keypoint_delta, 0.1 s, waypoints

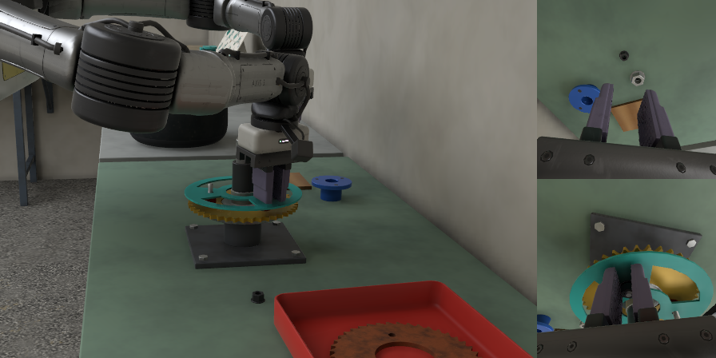R 10 310 1049, -4 100 6, -84 0 -55, 14. L 33 256 1288, 0 100 0, -95 0 32, 30. Base. Camera 418, 1 27 96, 100 -3 0

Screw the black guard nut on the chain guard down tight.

R487500497508500481512500523 L500500500500500500500500502 B500500500
